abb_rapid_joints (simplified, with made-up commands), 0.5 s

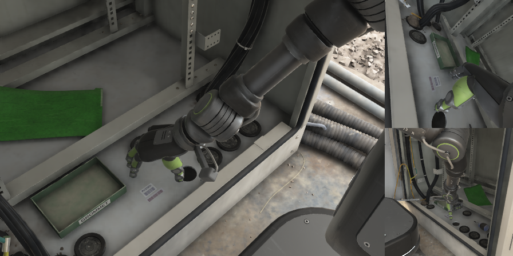R joints 62 35 59 76 2 16 -97, 467 -64 135, 5 -5 -100, 80 60 1, 76, tips 16 3 114, 26 93 112, 6 98 114, -12 46 64, -26 44 58. Torso joints 299. Camera 88 234 807, 46 -48 -74, -69 -72 4
MoveAbsJ [62.1,34.7,58.7,76.3,2.1,16.4,-97.5], v10, fine, tool0;
g_MoveTo 76.5;
Set_thumb [16.1,2.6,113.7];
Set_index [25.6,92.6,111.9];
Set_middle [6.5,97.8,114.4];
Set_ring [-12.2,46.0,64.1];
Set_little [-26.2,44.0,58.2];
Set_torso [299.2];

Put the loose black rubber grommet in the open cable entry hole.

MoveAbsJ [65.1,24.9,51.6,50.5,0.5,-15.2,-103.2], v300, fine, tool0;
g_MoveTo 68.5;
Set_thumb [16.2,10.3,113.7];
Set_index [25.6,93.4,111.9];
Set_middle [6.5,90.9,114.4];
Set_ring [-12.2,46.0,63.9];
Set_little [-26.1,44.1,58.1];
